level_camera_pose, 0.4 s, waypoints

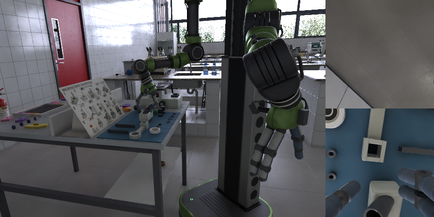R -111 332 1199, -21 98 -2, -98 -20 5, 44, tips 0 -32 145, 12 30 147, -12 30 147. L 257 263 449, 0 100 0, 87 0 50, 126, tips 0 75 145, 12 -74 147, -12 -74 147. Base. Camera 438, -1 27 96, 100 4 0
R472583550479598498402480505044t500500500i500500500m500500500 L564566362500600500587500550126t500500500i500500500m500500500 B500500500

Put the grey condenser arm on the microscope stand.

R467594532500600501405499530044
